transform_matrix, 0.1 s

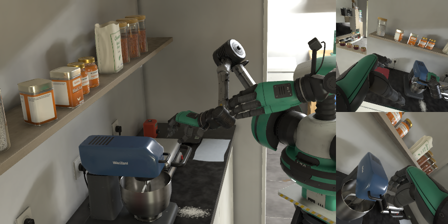R 351 -352 396, 10 -57 -82, 36 -74 56, 25, tips 15 27 124, 21 66 125, 4 67 125, -12 67 122, -27 69 109. L 381 84 627, -13 -79 -59, -94 29 -18, 96, tips 15 12 123, 21 -106 124, 4 -106 125, -13 -107 122, -28 -104 102. Camera 1105 888 972, -48 -82 -32, -85 52 -6
right matrix: 0.926 0.364 0.104 0.351 0.356 -0.744 -0.565 -0.352 -0.128 0.560 -0.818 0.396; gripper: 0.025; thumb: 0.015 0.027 0.124; index: 0.021 0.066 0.125; middle: 0.004 0.067 0.125; ring: -0.012 0.067 0.122; little: -0.027 0.069 0.109
left matrix: -0.313 -0.941 -0.130 0.381 -0.534 0.288 -0.795 0.084 0.785 -0.179 -0.593 0.627; gripper: 0.096; thumb: 0.015 0.012 0.123; index: 0.021 -0.106 0.124; middle: 0.004 -0.106 0.125; ring: -0.013 -0.107 0.122; little: -0.028 -0.104 0.102

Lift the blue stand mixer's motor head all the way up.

right matrix: 0.896 0.440 0.056 0.354 0.368 -0.666 -0.649 -0.363 -0.248 0.602 -0.759 0.363; gripper: 0.018; thumb: 0.015 0.028 0.124; index: 0.021 0.065 0.125; middle: 0.004 0.066 0.125
